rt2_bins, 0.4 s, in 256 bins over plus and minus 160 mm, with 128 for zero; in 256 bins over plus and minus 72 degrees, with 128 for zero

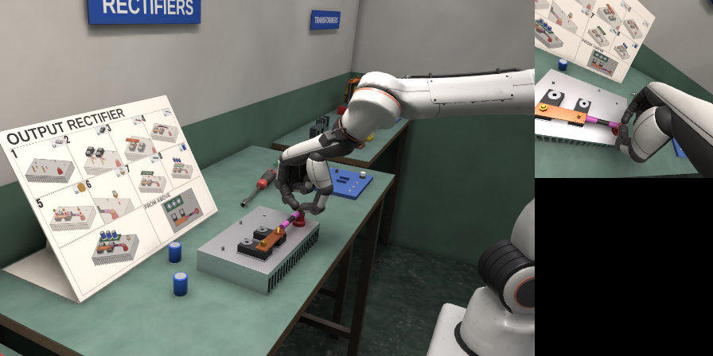R 487 152 75, 0 0 -100, 95 -30 0, 0, tips 24 53 155, 26 78 158, 9 62 96, -14 59 85, -31 57 77. Base. Camera 155 951 476, 43 -83 -36, -87 -48 6

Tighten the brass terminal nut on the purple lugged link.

0 128 128 128 128 128 144 254 127 122 130 127 134 130 128 128 128 128 128 128 128 128 129 128 128 128
